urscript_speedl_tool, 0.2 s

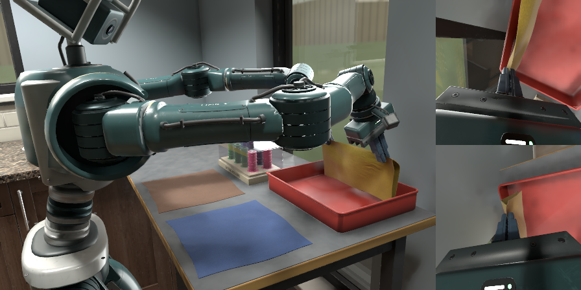R 377 271 787, 42 89 18, -81 46 -36, 2. L 300 270 958, 44 88 20, -80 48 -35, 2. Base. Camera 406, -2 27 96, 100 6 0

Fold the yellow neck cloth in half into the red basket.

speedl(in_tool([-0.001, 0.002, -0.003, 0.00, 0.00, 0.00]), a=5) # right
rq_move(255) # right
speedl(in_tool([0.002, 0.000, 0.001, 0.00, 0.00, 0.00]), a=5) # left
rq_move(255) # left
set_base([0.000, 0.000, 0.00])
